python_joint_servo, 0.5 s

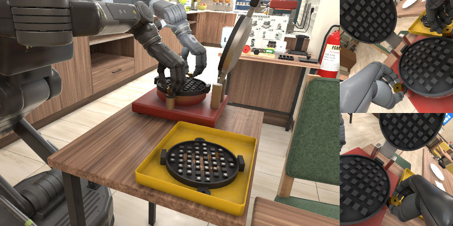R joints 102 8 -92 96 56 -86 90, 518 74 865, 0 1 -100, 100 1 0, 18, tips 15 31 124, 21 65 125, 4 63 125, -12 60 122, -27 62 110. L joints 116 67 -110 113 73 -53 37, 518 281 864, -1 1 -100, -96 28 1, 18, tips 16 -30 124, 21 -64 125, 3 -62 125, -13 -58 121, -28 -60 109. Torso joints 185. Base. Camera 784 -612 1116, -33 85 -42, 92 38 5
right.servo_j([1.779, 0.139, -1.610, 1.677, 0.970, -1.499, 1.563])
right.gripper.move(0.018)
right.move_thumb(0.015, 0.031, 0.124)
right.move_index(0.021, 0.065, 0.125)
right.move_middle(0.004, 0.063, 0.125)
right.move_ring(-0.012, 0.060, 0.122)
right.move_little(-0.027, 0.062, 0.110)
left.servo_j([2.032, 1.174, -1.920, 1.980, 1.278, -0.924, 0.638])
left.gripper.move(0.018)
left.move_thumb(0.016, -0.030, 0.124)
left.move_index(0.021, -0.064, 0.125)
left.move_middle(0.003, -0.062, 0.125)
left.move_ring(-0.013, -0.058, 0.121)
left.move_little(-0.028, -0.060, 0.109)
torso.move(0.185)
base.move(0.000, 0.000, 0.000)

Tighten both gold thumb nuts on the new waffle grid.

right.servo_j([1.770, -0.115, -1.595, 1.341, 1.086, -1.931, 2.146])
right.gripper.move(0.004)
right.move_thumb(0.018, 0.057, 0.114)
right.move_index(0.021, 0.050, 0.120)
right.move_middle(0.004, 0.056, 0.122)
left.servo_j([1.850, 1.139, -1.707, 1.667, 1.997, -1.005, -0.673])
left.gripper.move(0.003)
left.move_thumb(0.014, -0.048, 0.118)
left.move_index(0.021, -0.053, 0.122)
left.move_middle(0.004, -0.055, 0.122)
torso.move(0.184)
